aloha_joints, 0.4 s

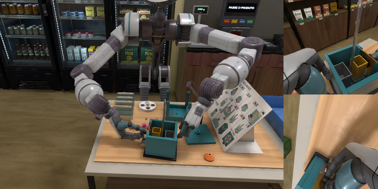R joints 73 42 -48 85 101 -64 122, 817 -104 92, 18 98 -1, 0 -1 -100, 5, tips 20 44 153, 34 69 155, 5 70 155. L joints 114 43 -101 91 88 -41 42, 821 91 109, -20 -35 -91, -96 26 10, 24, tips 22 -28 153, 22 -88 154, 9 -55 92. Torso joints 457. Base. Camera 1608 -92 764, -87 -1 -50, -2 100 1
[1.992, 0.755, -1.758, 1.582, 1.532, -0.712, 0.726, 0.20, 0.022, -0.028, 0.153, 0.022, -0.088, 0.154, 0.009, -0.055, 0.092, 1.268, 0.728, -0.843, 1.479, 1.769, -1.110, 2.128, 0.04, 0.020, 0.044, 0.153, 0.034, 0.069, 0.155, 0.005, 0.070, 0.155, 0.457, 0.000, 0.000, 0.000]

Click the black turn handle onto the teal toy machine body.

[1.993, 0.756, -1.758, 1.583, 1.531, -0.712, 0.727, 0.20, 0.022, -0.028, 0.153, 0.022, -0.088, 0.154, 0.009, -0.055, 0.092, 1.272, 0.716, -0.845, 1.470, 1.774, -1.120, 2.130, 0.00, 0.025, 0.080, 0.138, 0.029, 0.048, 0.146, 0.007, 0.052, 0.145, 0.457, 0.000, 0.000, 0.000]
